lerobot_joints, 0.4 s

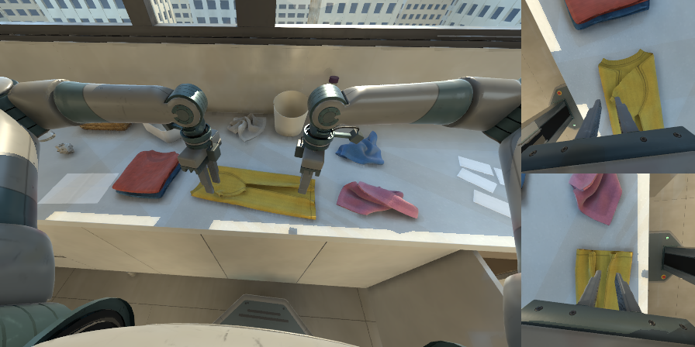R joints 100 30 -96 121 96 -85 10, 490 -91 85, 1 0 -100, -98 18 -1, 33. L joints 99 46 -94 129 97 -88 -17, 463 195 84, -1 0 -100, 98 -18 -1, 33. Torso joints 663. Base. Head 6 47. Camera 134 9 517, 67 7 -74, 10 -99 0
{"right_j1.pos": 100.1, "right_j2.pos": 30.3, "right_j3.pos": -96.0, "right_j4.pos": 121.1, "right_j5.pos": 96.4, "right_j6.pos": -84.8, "right_j7.pos": 10.4, "right_grip.pos": 26, "left_j1.pos": 98.8, "left_j2.pos": 46.0, "left_j3.pos": -94.2, "left_j4.pos": 129.2, "left_j5.pos": 96.6, "left_j6.pos": -87.7, "left_j7.pos": -17.4, "left_grip.pos": 25, "t1.pos": 662.7, "forward.pos": 0.0, "left.pos": 0.0, "turn_left.pos": 0.0, "pan.pos": 5.8, "tilt.pos": 47.5}

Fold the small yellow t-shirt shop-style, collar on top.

{"right_j1.pos": 101.0, "right_j2.pos": 25.3, "right_j3.pos": -95.7, "right_j4.pos": 121.3, "right_j5.pos": 96.3, "right_j6.pos": -84.0, "right_j7.pos": 27.5, "right_grip.pos": 26, "left_j1.pos": 98.7, "left_j2.pos": 45.9, "left_j3.pos": -94.1, "left_j4.pos": 123.4, "left_j5.pos": 97.9, "left_j6.pos": -88.3, "left_j7.pos": -34.9, "left_grip.pos": 25, "t1.pos": 663.5, "forward.pos": 0.0, "left.pos": 0.0, "turn_left.pos": 0.0, "pan.pos": 5.8, "tilt.pos": 47.5}
